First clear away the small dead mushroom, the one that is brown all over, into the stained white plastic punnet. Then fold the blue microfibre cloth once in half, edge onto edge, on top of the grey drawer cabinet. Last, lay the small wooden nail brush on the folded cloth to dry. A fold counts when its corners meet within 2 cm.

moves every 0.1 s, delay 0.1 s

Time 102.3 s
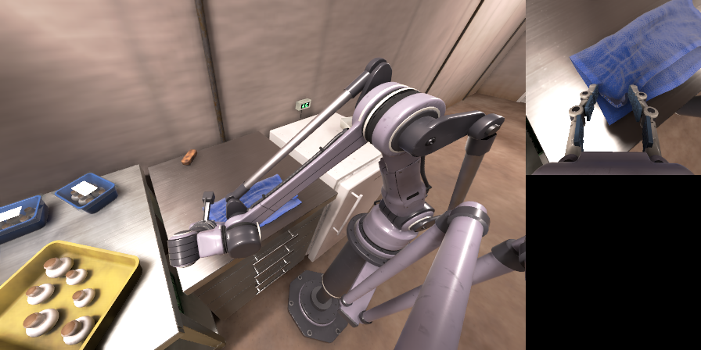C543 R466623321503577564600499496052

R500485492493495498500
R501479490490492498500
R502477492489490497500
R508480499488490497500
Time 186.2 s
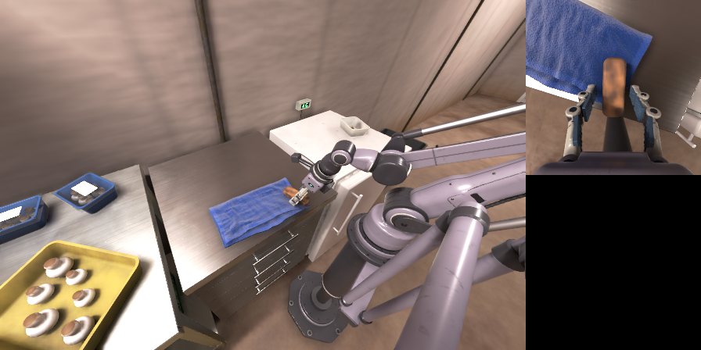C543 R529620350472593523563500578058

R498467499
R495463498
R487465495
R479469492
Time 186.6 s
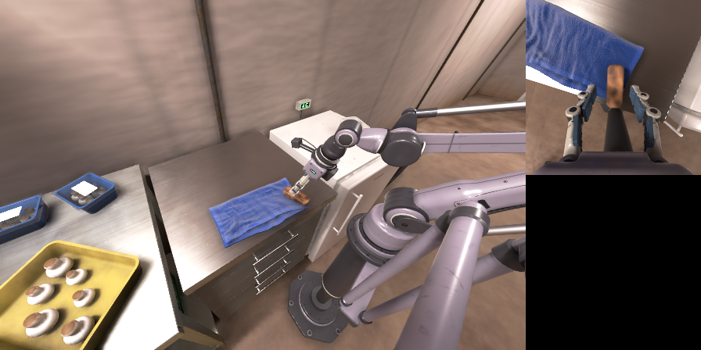C543 R527605350472593523563500578058

R477475492
R481482493
R490491496
hold
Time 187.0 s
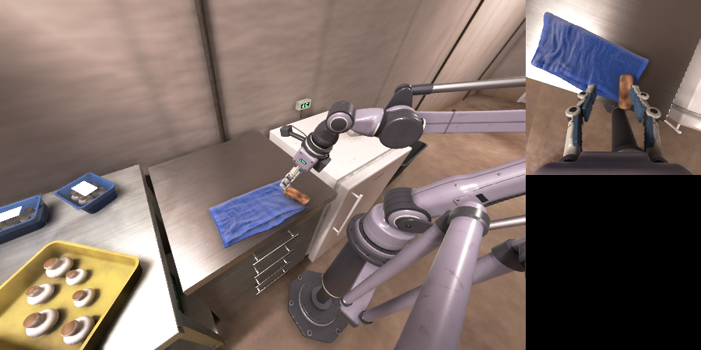C543 R519595346472593523563500578058

R500500500
hold
hold
hold
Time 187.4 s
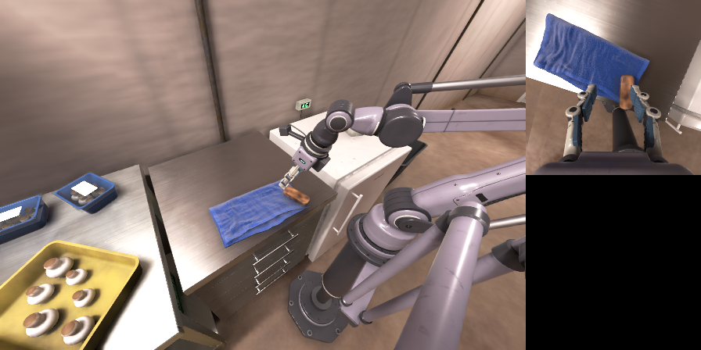C543 R518595346472593523563500578058

hold
hold
hold
hold
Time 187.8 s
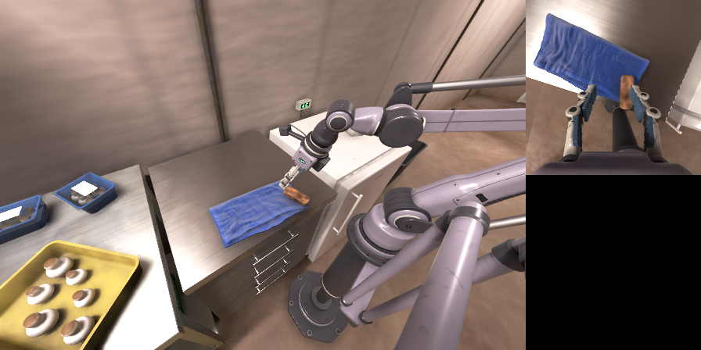C543 R518595346472593523563500578058

done
